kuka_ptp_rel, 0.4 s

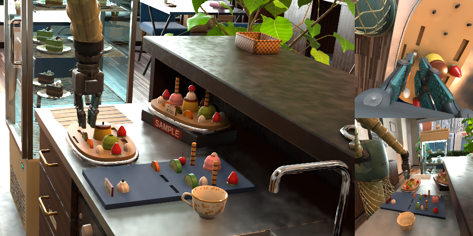R joints 130 24 44 126 -71 -50 -23, 563 -47 90, 1 0 -100, 98 21 1, 15. Torso joints 581. Base. Camera 466 -1686 657, 21 93 -31, 98 -19 8

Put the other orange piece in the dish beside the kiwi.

PTP_REL {A1 0.29, A2 5.34, A3 -1.68, A4 -4.60, A5 2.41, A6 -3.61, A7 -9.94}
GRIP(17.7)
